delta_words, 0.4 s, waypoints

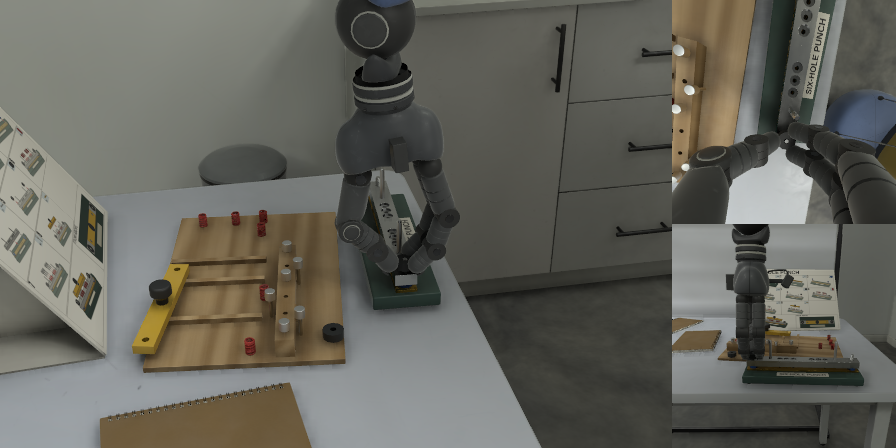R 57 488 820, 10 100 1, 98 -10 19, 7, tips 0 -16 176, 15 14 177, -15 13 177. Camera 553, -2 48 88, 100 3 0

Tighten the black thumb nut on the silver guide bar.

R away 1 cw 9 close 7t500529485i500480490m500479491
